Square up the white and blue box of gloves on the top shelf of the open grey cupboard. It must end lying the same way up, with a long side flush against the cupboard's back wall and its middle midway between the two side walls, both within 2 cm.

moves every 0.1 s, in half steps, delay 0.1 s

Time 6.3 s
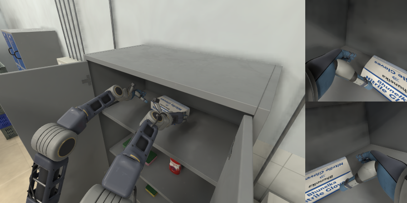C530 R529606403505544589600500495081t513490603i518589604m503590605r489590602e476588284 L490606444584552513516500401081t513510603i518411604m503411605r489410602e422590337

R498502501 L502502499
R500518513503500500500 L514518499
R506534526506500501500 L528534500
R511548542510500500500 L542546502
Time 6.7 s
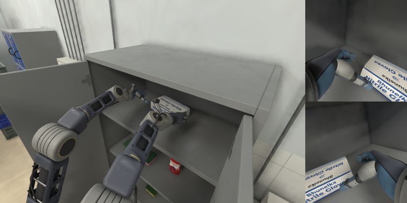C530 R530607404505544590600500495081t513490603i518589604m503590605r489590602e477589285 L492607445584552513516500401081t513510603i518411604m503411605r489410602e423590338

R515552550513498500500 L551550505
R516544549510498500500 L552542510
R522528544 L548528512500498500500
R533512538503498500500 L545512515502496499500
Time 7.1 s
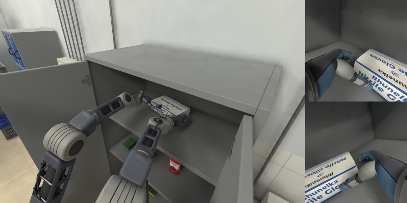C530 R533617414504537593600500496081t513490603i518589604m503590605r489590602e483593293 L502617446584552513516499401081t513510603i518411604m503411605r489410602e429594341

R548502531503492500500 L545502515502492499500
R564498531503486500500e563546524 L550498511500484497500
R575498532503482500500e575560526 L556498509500480497500
R579498534504482499500e576572531 L560498511502482499500
